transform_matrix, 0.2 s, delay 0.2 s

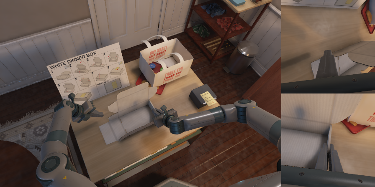R 617 -77 44, 71 -1 -71, 0 -100 2, 6. L 723 223 70, 0 -57 -82, 0 -82 57, 0. Base. Camera 225 266 1106, 44 -26 -86, -45 -89 4
right matrix: 0.709 0.003 0.705 0.617 0.017 -1.000 -0.012 -0.077 0.705 0.020 -0.709 0.044; gripper: 0.006
left matrix: 1.000 0.005 0.004 0.723 0.006 -0.819 -0.573 0.223 0.000 0.573 -0.819 0.070; gripper: 0.000
base: 0.000 0.000 0.000

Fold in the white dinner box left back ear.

right matrix: 0.706 0.002 0.708 0.617 0.020 -1.000 -0.017 -0.078 0.708 0.026 -0.706 0.041
left matrix: 1.000 0.004 0.004 0.725 0.006 -0.819 -0.573 0.210 0.000 0.573 -0.819 0.050; gripper: 0.003
